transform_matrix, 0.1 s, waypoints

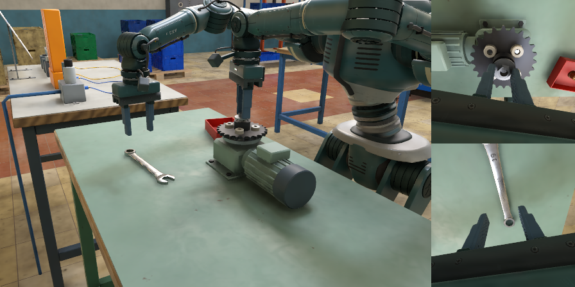R 623 -214 100, 0 0 -100, 99 13 0, 51. L 397 -68 152, 0 -1 -100, -24 -97 1, 27. Base. Camera 885 651 405, -46 -81 -37, -87 49 1
right matrix: -0.130 0.991 0.005 0.623 0.991 0.130 -0.003 -0.214 -0.004 0.004 -1.000 0.100; gripper: 0.051
left matrix: 0.972 -0.236 0.004 0.397 -0.236 -0.972 -0.007 -0.068 0.006 0.006 -1.000 0.152; gripper: 0.027
base: 0.000 0.000 0.000

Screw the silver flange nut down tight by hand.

right matrix: -0.146 0.989 0.003 0.624 0.989 0.146 -0.006 -0.214 -0.007 0.002 -1.000 0.100
left matrix: 0.999 0.048 0.007 0.396 0.048 -0.999 -0.006 -0.068 0.006 0.007 -1.000 0.151; gripper: 0.028
base: -0.001 0.000 0.000
